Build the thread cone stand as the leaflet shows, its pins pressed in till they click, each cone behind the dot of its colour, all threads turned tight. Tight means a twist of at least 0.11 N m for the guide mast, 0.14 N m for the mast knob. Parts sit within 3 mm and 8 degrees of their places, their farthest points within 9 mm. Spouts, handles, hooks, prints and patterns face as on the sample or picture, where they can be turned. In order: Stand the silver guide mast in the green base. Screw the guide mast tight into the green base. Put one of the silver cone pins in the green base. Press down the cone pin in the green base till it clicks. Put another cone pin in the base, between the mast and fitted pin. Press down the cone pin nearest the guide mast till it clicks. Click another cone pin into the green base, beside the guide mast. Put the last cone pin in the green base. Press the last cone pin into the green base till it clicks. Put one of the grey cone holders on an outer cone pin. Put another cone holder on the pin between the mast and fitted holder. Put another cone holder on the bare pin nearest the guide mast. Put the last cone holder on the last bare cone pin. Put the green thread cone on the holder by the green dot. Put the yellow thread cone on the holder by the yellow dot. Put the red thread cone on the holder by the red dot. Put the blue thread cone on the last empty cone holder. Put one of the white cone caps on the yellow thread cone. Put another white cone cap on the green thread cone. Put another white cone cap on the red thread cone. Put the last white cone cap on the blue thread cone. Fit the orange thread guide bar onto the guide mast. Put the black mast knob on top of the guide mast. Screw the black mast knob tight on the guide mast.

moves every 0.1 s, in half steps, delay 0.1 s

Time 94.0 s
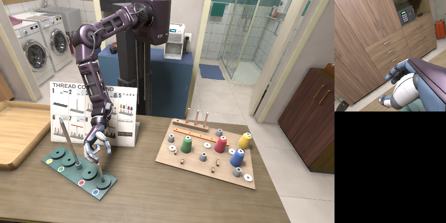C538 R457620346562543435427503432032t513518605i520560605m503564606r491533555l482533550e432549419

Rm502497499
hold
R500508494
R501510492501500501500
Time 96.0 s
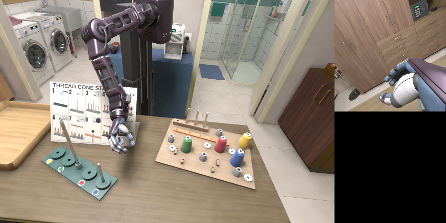C538 R485615354571544445437504422022t513522605i520556605m505557605r491533555l482533550e446544424

B509557560
B509549552
B508535538
B506518522
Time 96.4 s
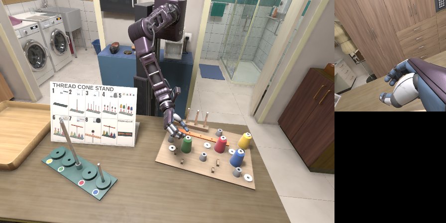C538 R533615375578545457451503413022t513522605i520556605m505557605r491533555l482533550e480543438

hold
hold
hold
hold
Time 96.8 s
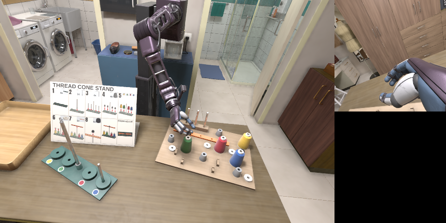C538 R536615378580544459453503412022t513522605i520556605m505557605r491533555l482533550e486541441

hold
hold
hold
hold
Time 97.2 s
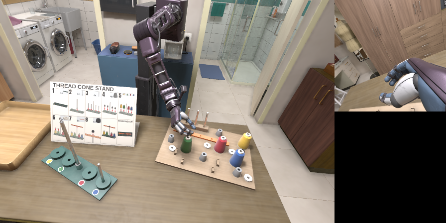C538 R537615378580544459453503412022t513522605i520556605m505557605r491533555l482533550e486541441

hold
hold
hold
R503506503e500510500
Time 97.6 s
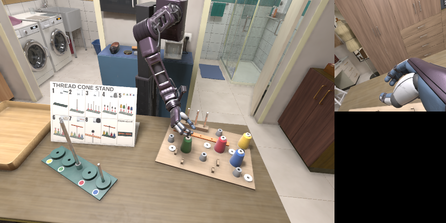C538 R537615378580544459453503412022t513522605i520556605m505557605r491533555l482533550e486541441

R501520501e500524500
R501536501e500538500
R501540501e500542500
R501532501e500536500
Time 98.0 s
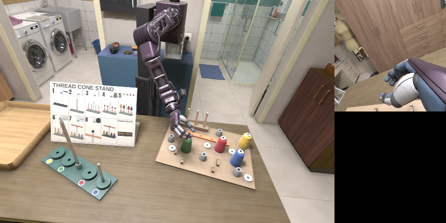C538 R537620378580544459453503412022t513522605i520556605m505557605r491533555l482533550e486545441

R500516503
R500502503
hold
hold
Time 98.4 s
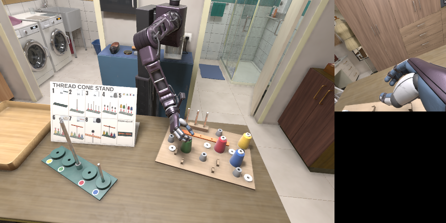C538 R537623378580544459453503412022t513522605i520556605m505557605r491533555l482533550e486550441

hold
R499494520500492500500
R493486541499482501500
R487482570499472501500
R484486594499466501500
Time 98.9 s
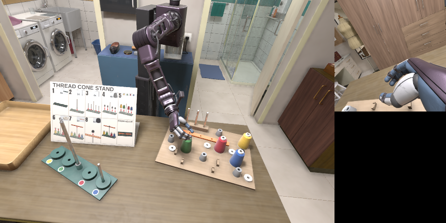C538 R536622382582544464458503409022t513522605i520556605m505557605r491533555l482533550e484548441

R486494608500464500500
R489504611499462499500
R493514613497460497500
R497522612497460497500
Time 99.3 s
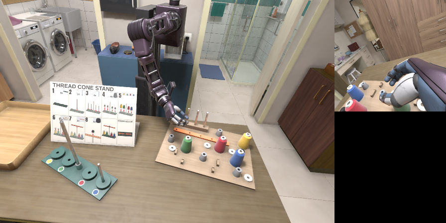C538 R534621402588545484481502402022t513522605i520556605m505557605r491533555l482533550e480541443

R501532606499460496500
R504536598499460496500
R508534576499466496500
R511530552499474496500
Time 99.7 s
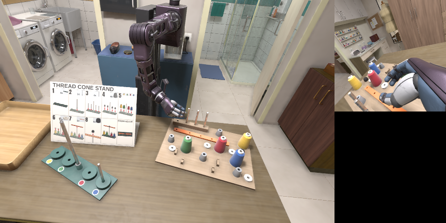C538 R533627424590542508509500400022t513522605i520556605m505557605r491533555l482533550e482546442

R508518527500484497500
hold
hold
hold
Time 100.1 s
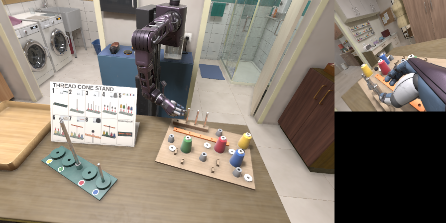C538 R535631432589540519521500402022t513522605i520556605m505557605r491533555l482533550e484550442

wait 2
R503498503
R504494504
R502492506
hold
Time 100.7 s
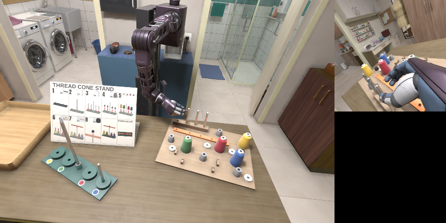C538 R535630432589541519521500402022t513522605i520556605m505557605r491533555l482533550e484550442

hold
hold
R514510501
R525520502
R531522505
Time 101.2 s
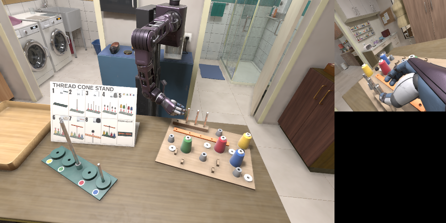C538 R535630432589541519521500402022t513522605i520556605m505557605r491533555l482533550e484550442

R529518506
R518510505
hold
hold
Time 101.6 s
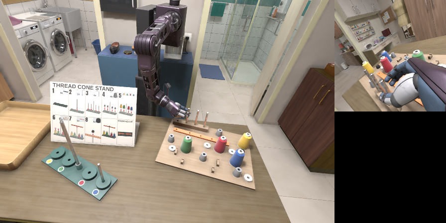C538 R541634433589541519521500402022t513522605i520556605m505557605r491533555l482533550e486555441

Rt500505500i500495500m500496500
hold
Rt500505500i500495500m500495500
Rt500505500i500495500m500495500
Rt500505500i500495500m500495500
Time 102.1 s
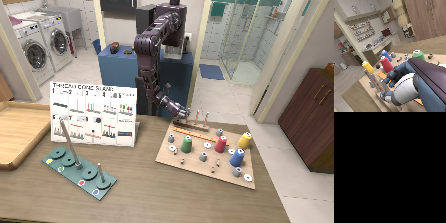C538 R541634433589541519521500402013t513526605i520552605m505553605r491533555l482533550e486555441

Rt500505500i500494500m500495500
Rt500500499i500499500m500495500
Rt500500499m500495500
Rt500505499i499496499m500500499
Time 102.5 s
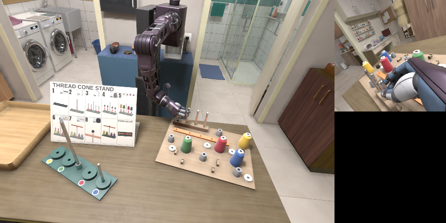C538 R541634433589541519521500402006t513529605i520548606m505547605r491533555l482533550e486554441

Rt501511497i499494498m500499498r500501499l500500499
R503500503t500510498i499495499m500500499r500500497l500500498
Rt500508498m500498499
Rr500500498l501500498
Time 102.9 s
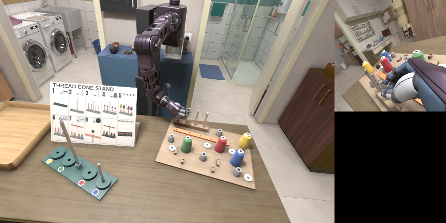C538 R541634433589541519521500402005t513530605i520548606m505547605r491534554l482533549e486555441

Ri499494498r500500498l501501498
hold
hold
R501482501t501507498r500501499l500500499
R501464501
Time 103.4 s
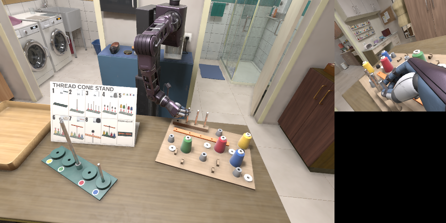C538 R541634433589541519521500402005t513530605i520547606m505547605r492534551l482534546e486555441

R501450501
R501450501t501508498i499494498r500501499
R501466501
R501486501r500501499l500501499
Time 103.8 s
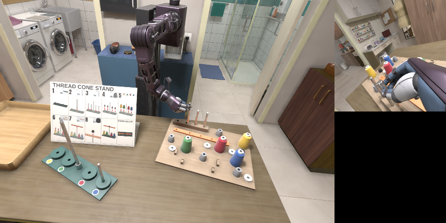C538 R541625433589541519521500402005t512530605i521547606m505547605r492535550l482534546e483547442

Rt502507498r500500499
hold
hold
R499464496500512500500r500500501l500499501
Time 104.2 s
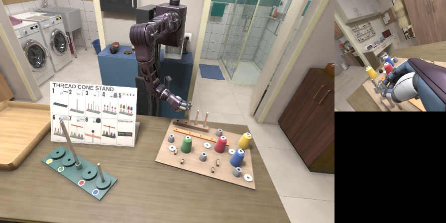C538 R541624433589541519521500402004t512530605i521547606m505547605r492535549l482535545e482545442

R494430484501524501500e465440518
R486418472501532501500
R479428465501538501500
R473440454504540502500
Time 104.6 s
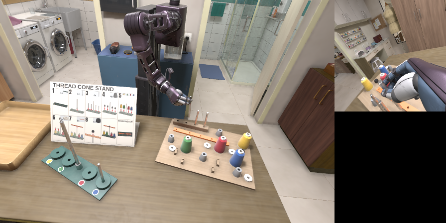C538 R539612428591541504504501400004t512530605i521547606m505547605r492535550l482534546e477536445

R472448450504540502500
R466458447504540502500
R463464450503540500500
R459470448503542500500
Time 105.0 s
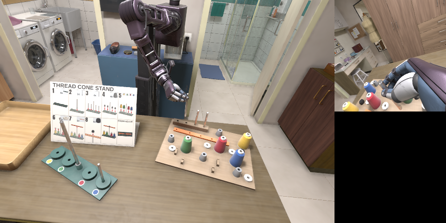C538 R532602417588543479476504403004t512530605i521547606m505547605r492535550l482534546e472526450

R456476448501542501500
R452480446501540501500t503507498i498494498m500499500e491486511
R452484446503540500500e494490508
R449488446504540499500e497492505
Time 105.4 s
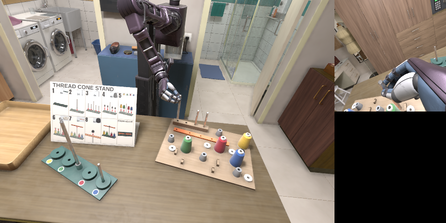C538 R521597405579544456449505414004t513530605i520547606m505547605r492535550l482534546e470521452

R448490447504542499500e501496501
R444494448503542500500e501500499
R442496447503542500500t503509497i498493497m500498499r500500499l501500499e504502496
R441500448503540500500l501501499e507506493
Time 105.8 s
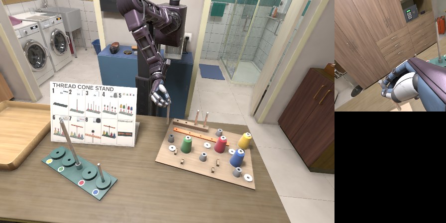C538 R509596393563545436426508433004t513530605i520547606m505547605r492535550l482534546e470520453

R441504451504540499500r500500498e510510491
R443506454501538499500l500501499e509512489
R449506460501534499500e509514489
R467502475501522499500e505512493
